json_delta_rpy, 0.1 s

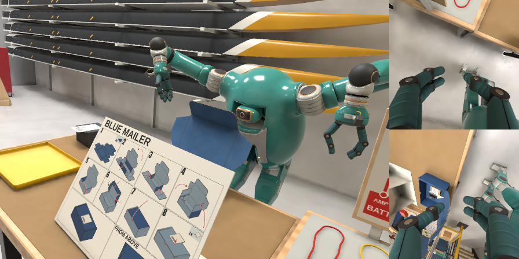R 429 -258 258, 16 43 -89, -90 -32 -31, 35, tips 0 -27 145, 12 25 147, -12 26 147. L 308 423 209, -1 1 -100, 35 -94 -1, 35, tips 0 27 146, 12 -26 146, -12 -26 147. Base. Camera 1200 539 465, -75 -60 -29, -64 76 10

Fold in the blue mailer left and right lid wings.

{"base": {"forward": -2.4, "left": 7.2, "turn_left": -0.8}}
